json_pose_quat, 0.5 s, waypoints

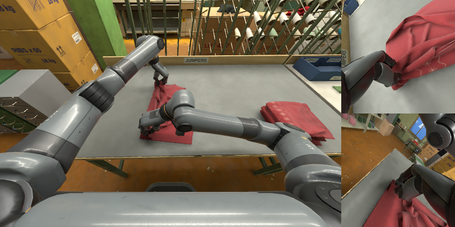R 361 94 29, 0 17 -99, 0 99 17, 0, tips 16 45 120, 24 57 124, 6 57 124, -13 51 121. L 684 73 33, -1 30 -95, -1 95 30, 0, tips 18 -48 120, 25 -59 125, 6 -55 124, -13 -50 121. Base. Head 0 53. Camera 124 0 482, 60 0 -80, 0 -100 0
{"right": {"position": [0.361, 0.094, 0.029], "rotation": [0.000, 0.002, 0.996, 0.085], "gripper": 0.000, "thumb": [0.016, 0.045, 0.120], "index": [0.024, 0.057, 0.124], "middle": [0.006, 0.057, 0.124], "ring": [-0.013, 0.051, 0.121]}, "left": {"position": [0.684, 0.073, 0.033], "rotation": [0.006, 0.007, -0.988, -0.153], "gripper": 0.000, "thumb": [0.018, -0.048, 0.120], "index": [0.025, -0.059, 0.125], "middle": [0.006, -0.055, 0.124], "ring": [-0.013, -0.050, 0.121]}, "base": [0.000, 0.000, 0.000], "head": [-0.001, 0.925]}

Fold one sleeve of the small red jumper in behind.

{"right": {"position": [0.360, 0.097, 0.027], "rotation": [-0.001, 0.002, 0.996, 0.085], "thumb": [0.021, 0.069, 0.107], "index": [0.023, 0.038, 0.116], "middle": [0.006, 0.045, 0.119]}, "left": {"position": [0.685, 0.075, 0.032], "rotation": [0.005, 0.007, -0.988, -0.153], "thumb": [0.021, -0.070, 0.108], "index": [0.023, -0.037, 0.116], "middle": [0.006, -0.045, 0.119]}}
